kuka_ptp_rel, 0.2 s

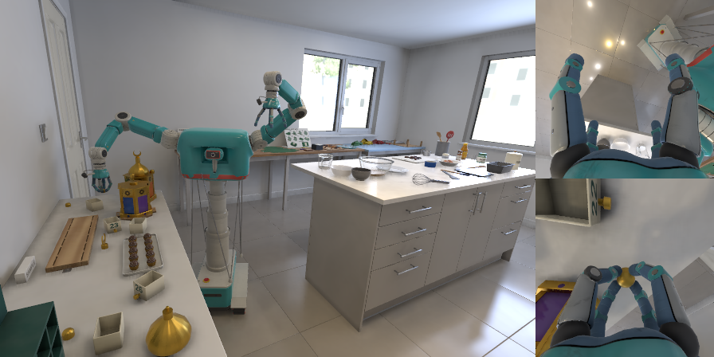R joints 80 124 -114 111 -80 56 -20, 220 -618 69, -1 0 -100, -96 -27 1, 20, tips 0 -14 123, 17 0 123, 0 19 124, -17 0 122. L joints 137 77 -95 88 -50 114 -47, 377 318 483, 0 0 -100, 0 -100 0, 126, tips 0 73 123, 73 0 123, 0 -73 123, -73 0 123. Torso joints 417. Base. Camera 1714 241 577, -96 5 -27, 4 100 4

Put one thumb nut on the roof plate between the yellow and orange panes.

R: PTP_REL {A1 4.80, A2 4.10, A3 3.53, A4 0.92, A5 0.69, A6 8.78, A7 -9.12}
R: GRIP(4.9)
R: SET_thumb({thumb_x 0.0, thumb_y 0.9, thumb_z -0.7})
R: SET_middle({middle_x 0.5, middle_y -1.0, middle_z -0.6})
R: SET_ring({ring_x 1.3, ring_y 0.0, ring_z -0.7})
